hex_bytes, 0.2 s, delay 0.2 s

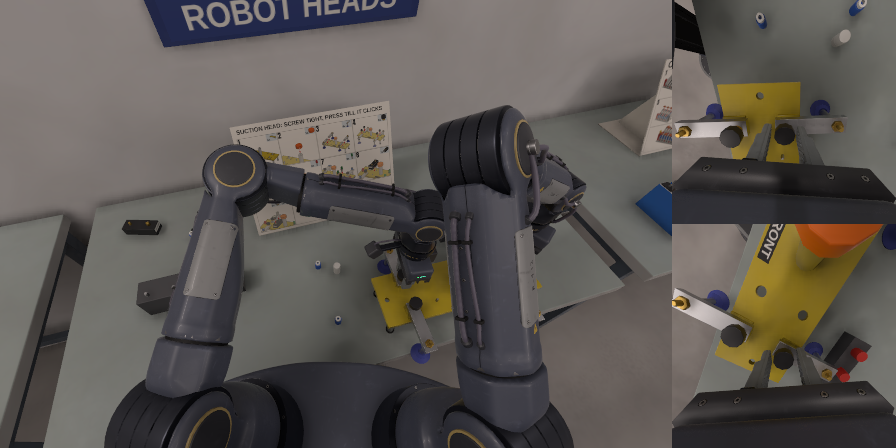R 394 632 380, 0 100 0, -75 0 66, 35. L 153 632 317, 0 100 1, -13 -1 99, 35. Base. Head 1 54. Camera 1595, 0 81 59, 100 0 0

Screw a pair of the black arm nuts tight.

8097FE7FF7FD80557AADE8038097FE801807596ADE800800800800800
